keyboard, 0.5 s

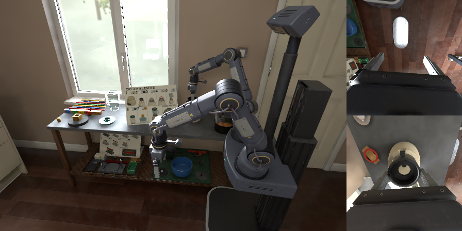R 157 625 1431, 0 100 0, -12 0 -99, 84. L -60 651 695, 0 100 0, -19 0 -98, 110. Base. Camera 811, 0 48 88, 100 0 0

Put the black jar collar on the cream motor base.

R> a1 f21 w1 q1 x10
